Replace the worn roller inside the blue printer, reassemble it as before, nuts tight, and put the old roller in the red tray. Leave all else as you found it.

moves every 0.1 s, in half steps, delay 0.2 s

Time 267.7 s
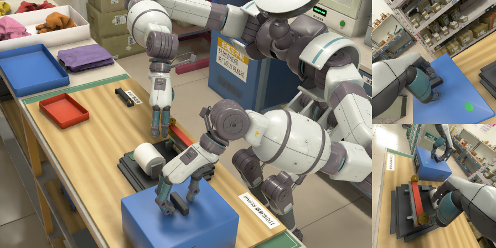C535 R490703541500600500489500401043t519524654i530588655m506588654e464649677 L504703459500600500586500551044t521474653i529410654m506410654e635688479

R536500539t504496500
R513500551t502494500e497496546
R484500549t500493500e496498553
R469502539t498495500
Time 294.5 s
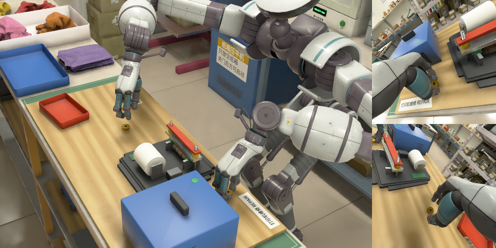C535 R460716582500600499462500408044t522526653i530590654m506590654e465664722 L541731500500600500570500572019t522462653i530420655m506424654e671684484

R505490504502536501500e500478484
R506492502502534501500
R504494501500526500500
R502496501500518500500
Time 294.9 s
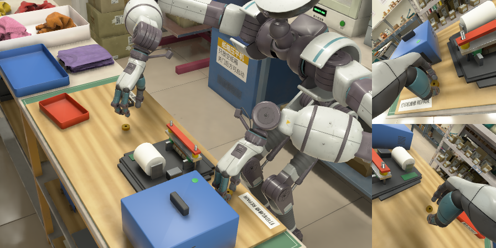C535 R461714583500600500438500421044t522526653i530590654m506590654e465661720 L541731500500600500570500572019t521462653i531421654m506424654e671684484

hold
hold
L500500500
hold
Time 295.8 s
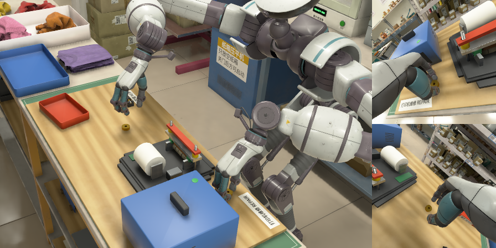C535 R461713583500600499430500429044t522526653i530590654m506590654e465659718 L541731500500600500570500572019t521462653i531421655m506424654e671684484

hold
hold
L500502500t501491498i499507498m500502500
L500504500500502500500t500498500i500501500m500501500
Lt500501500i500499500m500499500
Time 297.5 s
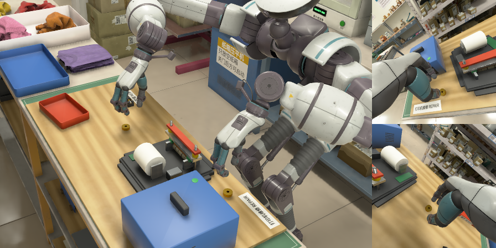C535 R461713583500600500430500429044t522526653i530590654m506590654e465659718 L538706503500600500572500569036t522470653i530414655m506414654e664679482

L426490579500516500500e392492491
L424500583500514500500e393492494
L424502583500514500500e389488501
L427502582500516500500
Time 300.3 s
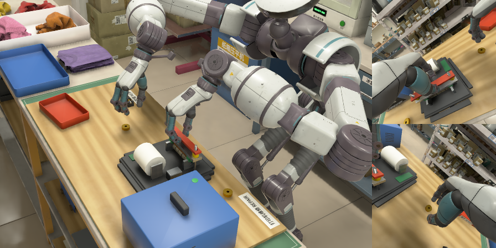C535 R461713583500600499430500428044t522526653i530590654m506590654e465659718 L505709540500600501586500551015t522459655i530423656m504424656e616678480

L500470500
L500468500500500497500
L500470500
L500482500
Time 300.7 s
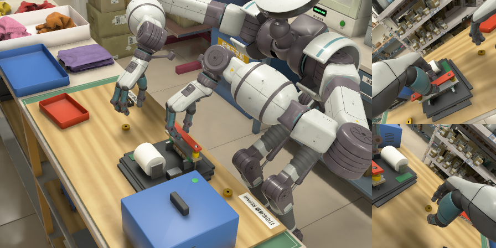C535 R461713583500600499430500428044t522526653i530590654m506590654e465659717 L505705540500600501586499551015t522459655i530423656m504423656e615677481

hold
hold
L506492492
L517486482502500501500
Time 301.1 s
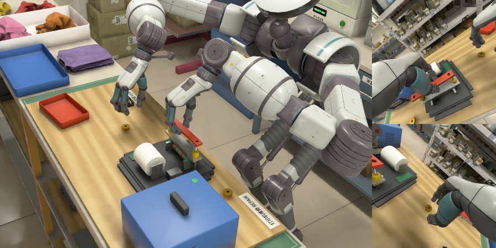C535 R461713583500600499430500428044t522526653i530590654m506590654e465659717 L505701540501600501586498551015t522458655i530422656m504423656e614675481

L537488460503500502500e567498490
L556496440503502502500e598502489
L568498424505502504500
L572500419505502504500
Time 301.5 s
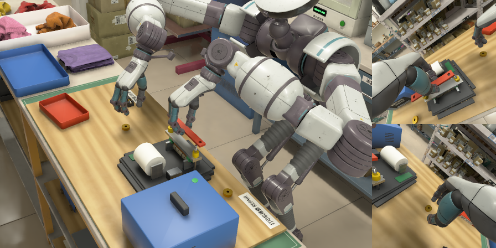C535 R461713583500600499430500429044t522526653i530590654m506590654e465659718 L508699536501600502586499551015t522458655i530422656m504423656e620674480

L575502416506502502500
L573502418506502502500
L573504418e624506517
L572508419503502502500e618500525
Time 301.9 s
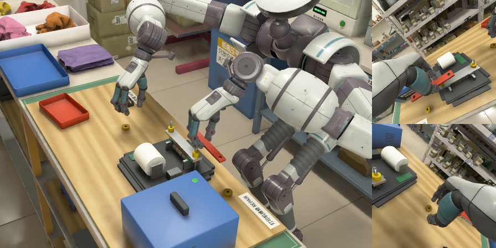C535 R461713583500600499430500428044t522526653i530590654m506590654e465659718 L521699521498600504587499549015t522458655i530422656m504423656e647678479

L567526423504502501500
L559550429504500501500
L542578447
L526592464502500501500
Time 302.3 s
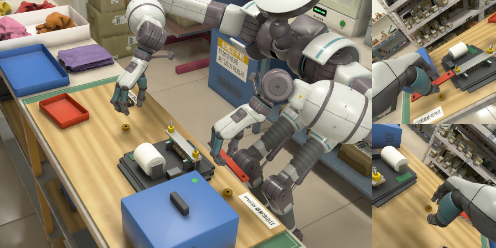C535 R461712583500600499430499428044t522526653i530590654m506590654e465659718 L538702502497600508588499548015t522458655i530422656m504423656e672679484

L513596480
L508586486
L505564494
L502538497
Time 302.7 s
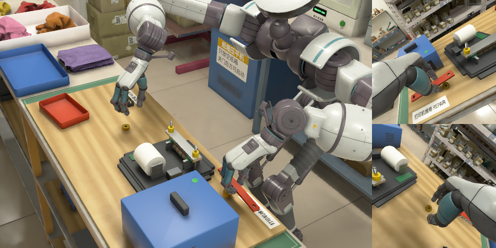C535 R461713583500600499430500428044t522526653i530590654m506590654e465659718 L545720493496599510588499548015t522458655i530422656m504423656e685681489

L500516500
hold
hold
hold
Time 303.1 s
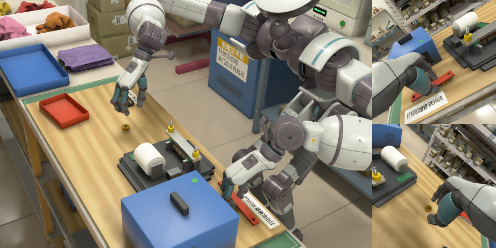C535 R461713583500600499430500428044t522526653i530590654m506590654e465659718 L546730492496599510588499548015t522458655i530422656m504423656e686682490

L499500502500502500500t498494498i500510497m501509497
Lt500499500i500501500m500501500
L500500500t500500499i500499500m500499500
L500500500499502502500t500498499m500498500
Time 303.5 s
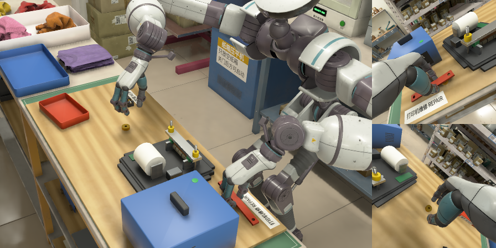C535 R461713583500600499430500428044t522526653i530590654m506590654e465659718 L545730492496599510588499547016t522459655i530423656m504424656e686682490

Lt500499500i500498500m500498500
L500500500500502500500i500499500
Lt500503499i500495499m500495499
L500496500500502500500t500506498i500495499m501495499
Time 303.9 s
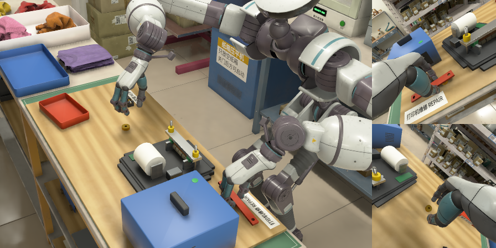C535 R461713583500600499430500428044t522526653i530590654m506590654e465659717 L545730493495599509589500546020t522462655i530421656m504422657e687682490

L499480502t500508498i500494499m501493499
L496458505t500508499i500493499m501493499
L493430509t500507499i500494499m501493499
L490410513t500504499m501496499
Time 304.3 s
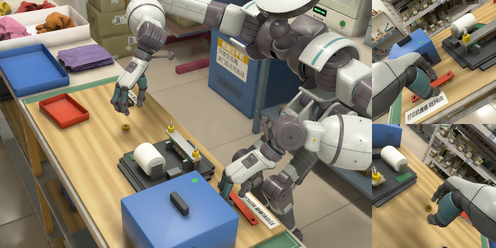C535 R461713583500600500430500428044t522526653i530590654m506590654e465659718 L545728493496599509589500545030t522466654i530415655m505416656e687682490

L484400520t500502500i499500500m501500500e462486483
L475402528498500499500i500502500e448482479
L458420546497498498500
L443446565497498498500t500499500
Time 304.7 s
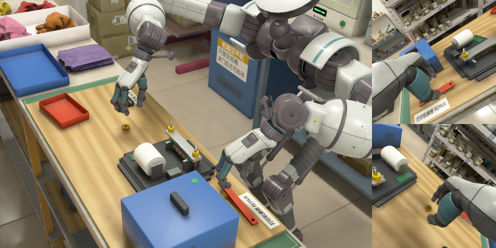C535 R461713583500600500430500429044t522526653i530590654m506590654e465659717 L544713495495599509589500545042t521473653i530410654m506410655e682680488

L432472576495498496500
L428490581495496496500
L427498582494496498500e383488481
L428500584494496498500e379482488
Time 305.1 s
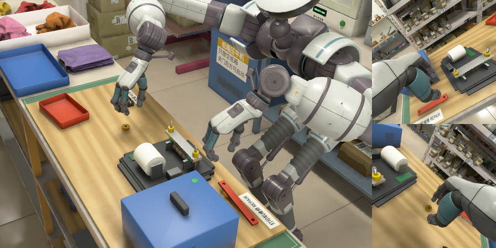C535 R461713583500600500430500429044t522526653i530590654m506590654e465659717 L534698506496600507589500546041t521473653i530412654m506412655e663678482

L428500584494496498500
L428502584494496498500
L436516574
L448532558497498498500e414500508
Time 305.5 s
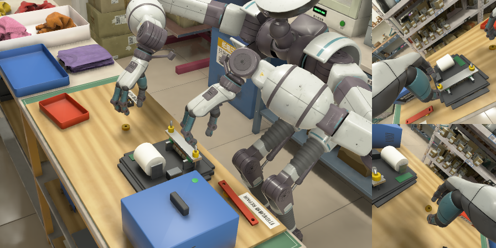C535 R461712583500600500430500428044t522526653i530590654m506590654e465659717 L517697525499600502587500549040t521472653i530412654m506412655e636675479

L470556535e451510507
L486570517
L496568505
L500554500
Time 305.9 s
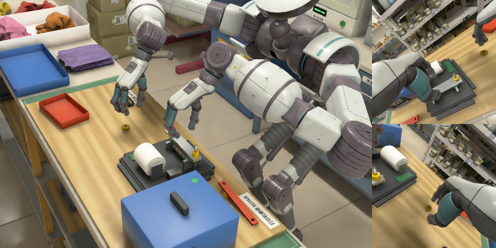C535 R461713583500600500430500429044t522526653i530590654m506590654e465659717 L506702537501600500586499551040t521472653i530412654m506412655e617676480

L501528498499500502500
L500508500
hold
hold
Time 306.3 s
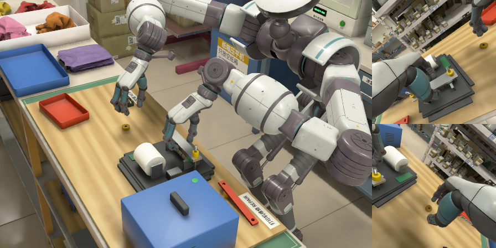C535 R461713583500600500430500428044t522526653i530590654m506590654e465659717 L506715538500600500586500551040t521472653i530412654m506412655e618682480

Lt501491500i500509500m500508500
Lt502477499i500512501m500516499
Lt502477499i500513500m500516498
Lt502476497i500514499m500517496
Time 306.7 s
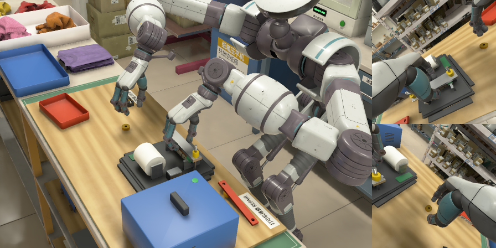C535 R461713583500600499430500428044t522526653i530590654m506590654e465659718 L505715538500600499586500551032t522468653i530416655m506416655e618682480

Lt503468492i500518496m500519493
Lt503463489i500518495
Lt501463489
Lt500462489
Lt499462488
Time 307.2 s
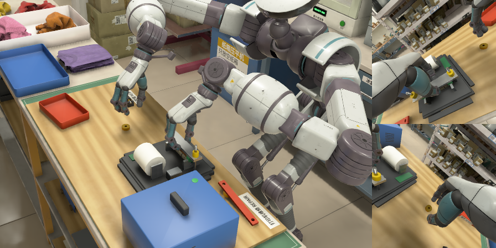C535 R461713583500600499430500429044t522526653i530590654m506590654e465659718 L505715538500600500586500551025t522465656i531419657m504420657e618681480

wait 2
Rt500499501i500502501m500499500
Rt500490502i498512502m500490496
Rt500477502i495525502m501473475
Rt500468499i493529499m502466450
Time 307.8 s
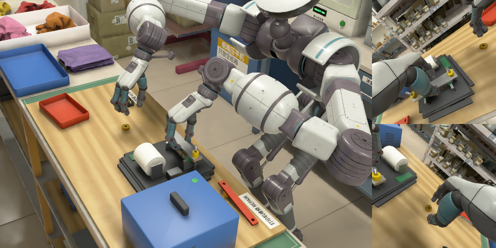C535 R461713583500600499430500428044t522526653i530590654m506590654e465659718 L505715539500600500586500551025t521465656i531419657m504419657e617681480

Rt500470497i493527496m502476450
Ri496516496
Rm501499486
Rm500500494
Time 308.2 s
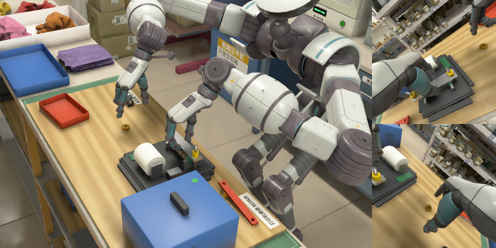C535 R461713583500600499430500429073t521495654i523622655m508555608e465659718 L505715539500600500586500551025t521465656i531419657m504419657e617681480

Rm500500496
Rt500507501i500497501m500500498 L500500500
Rt500511502i500493502 L500488500501498498500
Rt500512501i500491502 L500474500
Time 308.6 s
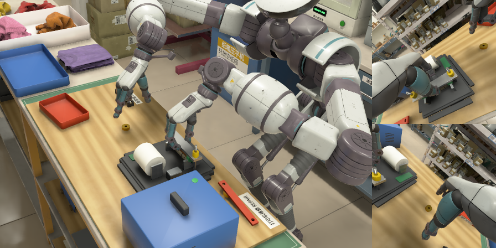C535 R461713583500600499430500428085t521486652i522629653m508554594e465659718 L505715539500600500586500551025t521465656i531419657m504419657e617681480

Rt500510500i500490500 L500458500500498500500e493474502
Rt500510500i500492499 L500448500
Rt500510499 L499444502
Rt500511500i500495499 L500446500
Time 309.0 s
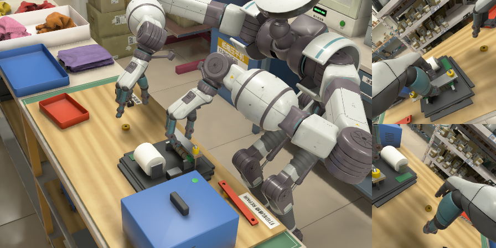C535 R461713583500600500430500428066t522500654i522617656m508554593e465659717 L505710538501600500585499552025t521465656i531419657m504419657e616679480

Rt500511500i500493500 L502444497
Rt500511500i500490500 L512450484
Rt500510500i500489500 L526466464e539484496
R505492497t500509500i500489500 L542484444e572496491
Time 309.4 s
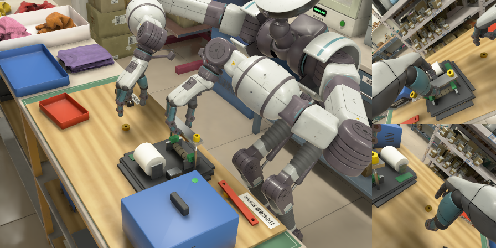C535 R461713583500600500430500428049t522512653i522609655m508554593e465659717 L506698538500600500585500552025t521465656i531419657m504419657e615674481

R512476489t500508500i500489500 L555496428e589508491
R523456477502500501500t500498500i500499500 L559498419e600514493
R536440465503502502500t500503499i500495499m500500499 L562500416e601512499
R549434452508506506500t500499500i500498500m500501500 L560498418e603508503
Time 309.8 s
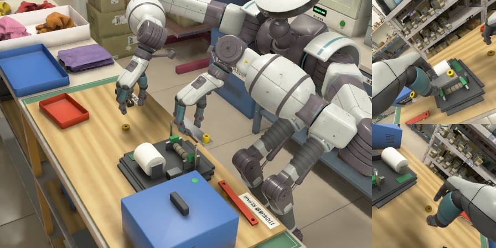C535 R462711582500600499430500428031t522524653i522595655m508554593e465658717 L513694528500600500585500552025t521465656i531419657m504419657e628673479

R562446442513510510500t500503500i500496500 L560502418e596508508
R568462431516514515500t500500501i500499500 L560500418e594510511
R573480425519516521500t501507499i501493499m500500498 L560500418e588510514
R577490423521518522500t500501500i500499500m500499500 L560500418e586506517
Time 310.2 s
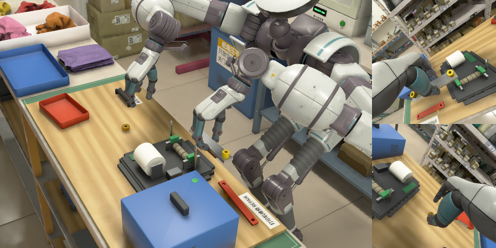C535 R472698573496600504427500431029t521524653i522592655m508555593e465647701 L526694510500600500585500552025t521465656i531419657m504419657e650675480

R577498423523518523500t500503499i500498500 L560500418e583502520
R573502428521518522500t500507499i500494499m500500498 L558498421
R569506432519518521500t500501500i500499500m500500501 L557498425
R554520446518514517500t500498501i500502501e554480377 L548500436
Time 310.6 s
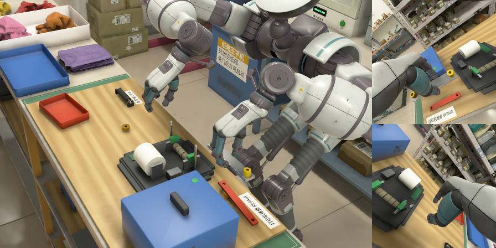C535 R487695558483597520419498441024t522527653i522589654m509554592e471633668 L539694492501600500585499552025t521465656i531419657m504419657e668677483

R533540465511508512500m500500502e536498416 L536500452
R514552486505504507500e513514454 L520500472
R502550501e499522479
R499538504e496516492
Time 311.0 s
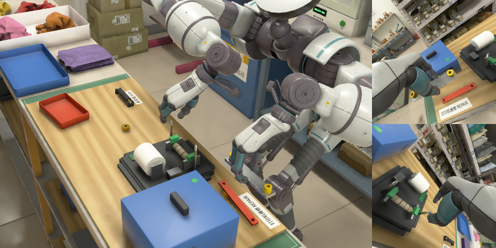C535 R498698547476591533414495449022t522529653i522589655m509554593e481629642 L549694479500600500585500552025t521465656i531419657m504419657e680678487

R499516502e496510499
Re500500500 L501498498
hold
hold
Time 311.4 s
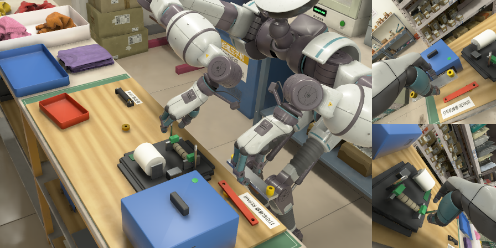C535 R499707546474590534413494450024t522527653i522590655m509554593e481632639 L550694477500600500585500552025t521465656i531419657m504419657e681677488

R500520500
R501538498
R501546498t500499500
R501540498
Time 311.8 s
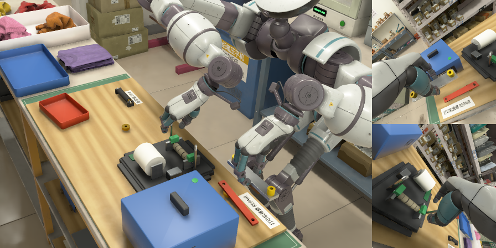C535 R499708546474590534414494450024t522527653i522590655m509554593e481632639 L550694477500600500585500552025t521465656i531419657m504419657e681677488

R503524500
R502508501
hold
R500500500
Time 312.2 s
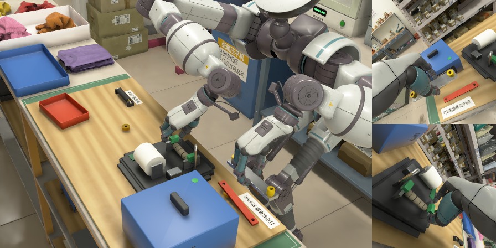C535 R499717546474590534414494450025t521527653i522590655m509554593e480637636 L550694477500600500585500552025t521465656i531419657m504419657e681677488

Rt500502500i500497500
Rt500505500i500494500
Ri500494500
Rt500505500i500493500
Rt500500499i501493500
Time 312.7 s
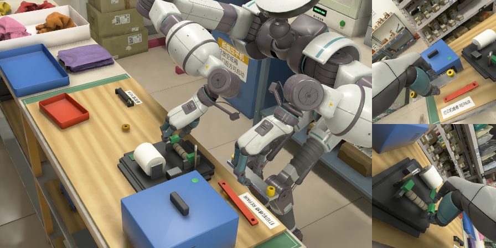C535 R499717546474590534414494450022t521528653i523587655m509554593e480637637 L550694477500600500585500552025t521465656i531419657m504419657e681677488

Rt500502499i500496499
Rt500507499i501492498m500500498
Rt501512498i502488497m500499496
Rt501513498i502487497
Rt501513497m500500496
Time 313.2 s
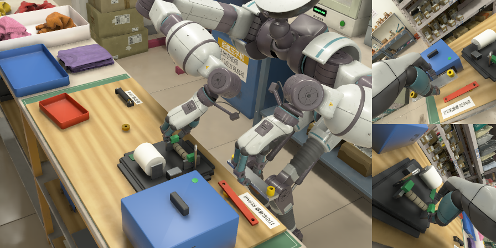C535 R499716546474590534414494450019t521530653i523583655m509554593e480637637 L550694477500600500585500552025t521465656i531419657m504419657e681677488

Rm500500496
Rm500500496
Rm500500496
R500498500
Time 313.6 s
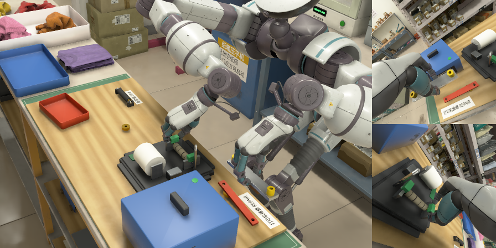C535 R499716546474590534414494450018t521531653i523584655m509554587e480637636 L550694477500600500585500552025t521465656i531419657m504419657e681677488

R500484500m500500496
R500464500e507478508
R500434500t501513497i501490497m500501497e512460514
R500416500t501510499i501492498m500501498e512454520
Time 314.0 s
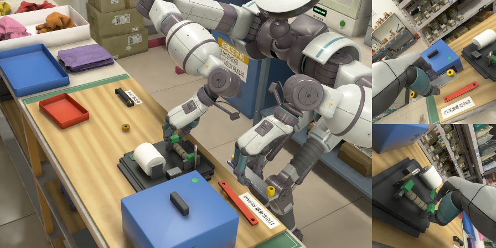C535 R499716546474590534414494450013t521532653i523578654m509554583e480637637 L550694477500600500585500552025t521465656i531419657m504419657e681677488

R498408503t501506499i501495499m500501498
R493418512t501504499i501496499m500501499
R479442532m500501501
R468470553e483484563
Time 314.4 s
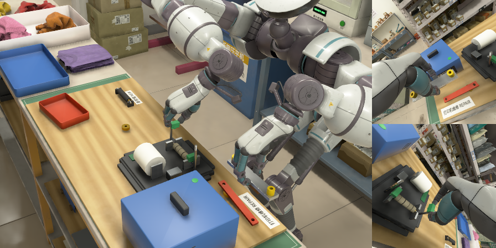C535 R499702546474591534414494450013t521533653i523579654m509555580e482628641 L550694477500600500585500552025t521465656i531419657m504419657e681677488

R454488573t500506499e474492581
R447498586t500505500m500500501e468500595
R447512588e465512598
R452532582e470522586
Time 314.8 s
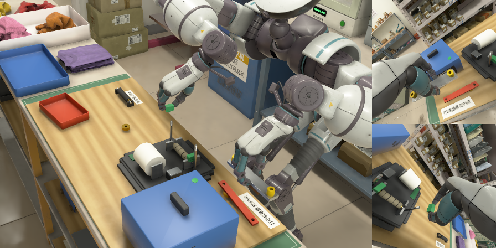C535 R494691554474591534414494450014t521533653i524579655m509556580e479625653 L550694477500600500585500552025t521465656i531419657m504419657e681678488

R463560563t501506499e473532560
R474582543t501505499e475540534
R483598528e477546513
R488602518e479550501
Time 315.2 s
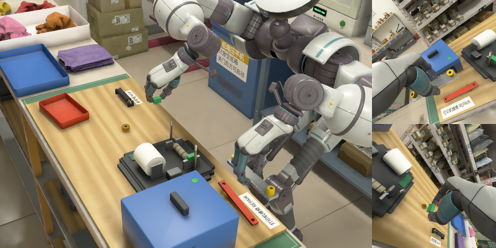C535 R483698574474591534414494450014t521533654i524579655m509555581e472629672 L550694477500600500585500552025t521465656i531419657m504419657e681678488

R494596511501500498500e482548491
R499584504e484544488
R502560501e491532485
R502538501e496520489
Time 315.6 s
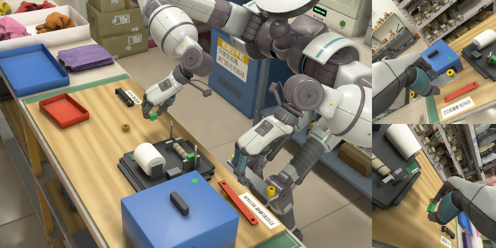C535 R480719578475590534413495450014t521533653i524579655m509555581e468639673 L550694477500600500585500552025t521465656i531419657m504419657e681678488

R500516500
hold
hold
Rt501506499i500494499
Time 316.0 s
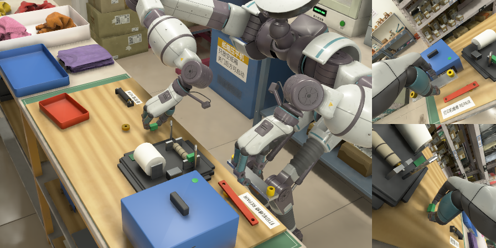C535 R480728578475590535414495450014t521533653i524579655m509555581e466644670 L550694477500600500585500552025t521465656i531419657m504419657e681678488

Rt501504499i500497499
R500500500t500501500i500499500
R500500500499502502500t500499500i501500500
Ri500501500
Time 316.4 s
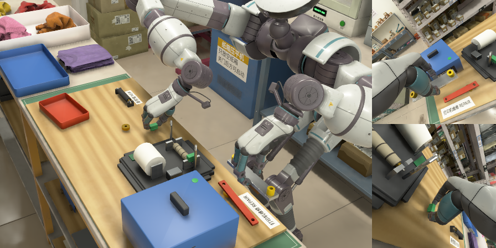C535 R480728578475590534414495450014t521533653i523579655m509555581e466644671 L550694477500600500585500552025t521465656i531419657m504419657e681678488

R500500500499502502500t500499500
Rt500499500i500501500
R500496500500502500500t500497500i500503500
R505480494t500494500i499507500m500500503
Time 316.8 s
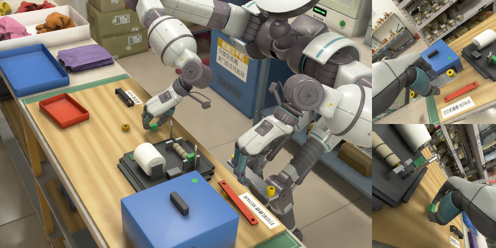C535 R480728578475591534413494451016t521532654i524580655m509556581e466644670 L550694477500600500585500552025t521465656i531419657m504419657e681678488

R508460486i499507500m500499507
R513432477t501498500i499505500m500499509e516464487
R518410468e522450482
R524402460498500499500m500500505e526448477
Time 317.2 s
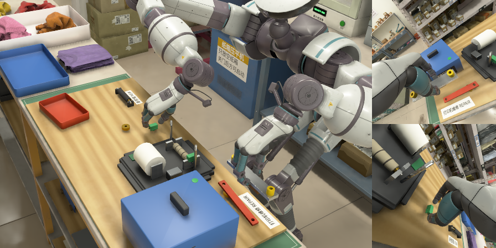C535 R481724577475591534413494452024t521527654i523587655m509555584e467642669 L550694477500600500585500552025t521465656i531419657m504419657e681678488

R529408451497500498500e525454472
R536422436491500495500i500501500e523468462
R544438425485500493500e519482454
R550466417480500489500e516498448
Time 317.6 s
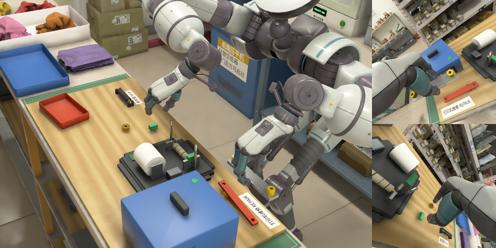C535 R486704569476591533412494452024t522527654i522589655m509554592e472632665 L550694477500600500585500552025t521465656i531419657m504419657e681678488

R553484412477498487500e511510448
R554496407476498486500e509520443
R554498407474498484500e511520445
R553502412474498484500e511522448
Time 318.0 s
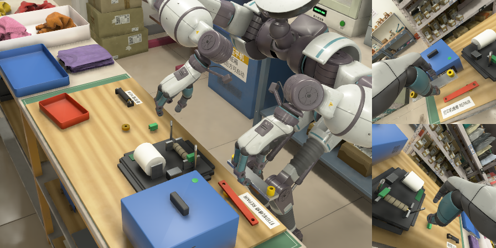C535 R496695551483596521412494452025t522527654i522590655m509554592e476631654 L550694477500600500585500552025t521465656i531419657m504419657e681678488

R549508416476498486500e507528452
R540526434480498489500e504532460
R528548456488500493500
R513556477492500497500
